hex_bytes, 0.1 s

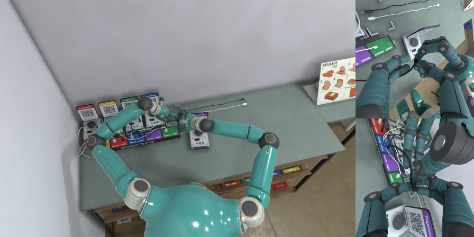R -13 1145 839, -61 55 57, 12 -65 75, 6, tips 0 -14 129, 12 9 130, -12 10 130. L -36 1118 825, 57 80 20, 81 -51 -27, 18, tips 0 18 145, 12 -17 146, -12 -17 146. Base. Camera 1388, -1 80 59, 100 1 0

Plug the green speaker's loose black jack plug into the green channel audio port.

800800800800800800FFF8008008008008008008008008007E580F819804805808DB3800800800800800800800800800800800800
